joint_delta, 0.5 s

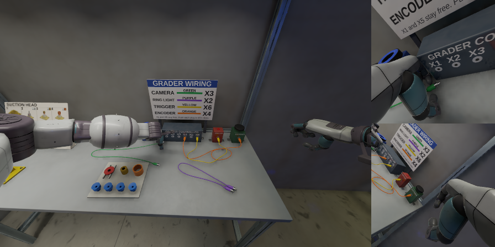R joints 105 97 -92 117 85 -25 -10, 628 -502 1102, 41 -1 -91, 81 47 36, 16, tips 24 32 133, 26 84 135, 9 54 93. L joints 104 43 -109 97 40 -63 97, 799 200 879, 5 -5 -100, -93 -36 -3, 16, tips 24 -33 133, 25 -84 135, 8 -54 93. Torso joints 505. Base. Camera 187 4 1491, 82 3 -57, 4 -100 0

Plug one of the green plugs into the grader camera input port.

Rt500500500i499500500m500500500 L498498502494495500504494t500496500i500505501m500500500 B500500500
